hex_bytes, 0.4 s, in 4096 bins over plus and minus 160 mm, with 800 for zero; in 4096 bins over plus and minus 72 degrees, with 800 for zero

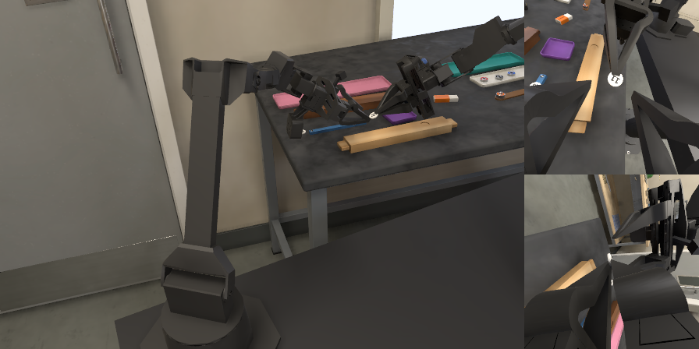R 214 515 981, -89 43 -15, -42 -90 -9, 1. L 171 516 972, 81 58 13, 16 0 -99, 50. Camera 626, -5 56 83, 100 9 0

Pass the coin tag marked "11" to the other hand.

69D5E754E8C382F7EBFFF6BE72477680E6007B73EA
